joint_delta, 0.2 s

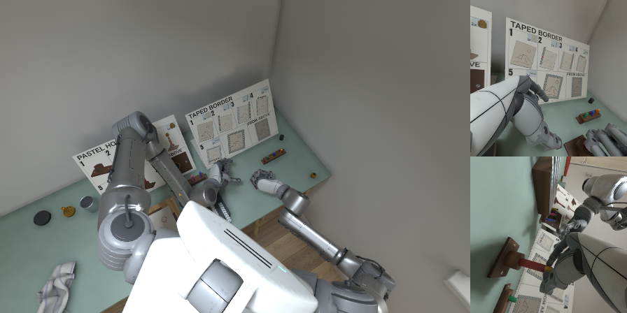R joints 18 34 -62 104 3 -10 -42, 554 -2 100, 85 30 -43, -30 95 7, 3, tips 17 37 122, 19 64 123, 7 49 68, -11 47 60. L joints 67 42 -133 117 -22 -84 -156, 523 116 112, 49 -59 -64, -77 -63 0, 54, tips 11 -2 134, 17 -97 136, 7 -47 80, -11 -43 72. Torso joints 822. Base. Camera 57 -23 1139, 46 13 -88, 28 -96 0

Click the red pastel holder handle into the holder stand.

R501501499501501499501502t500498500i500502500m500500499r500500500 L512493504473502538501488t502491500i500509500m500500500r500500501 B500500500
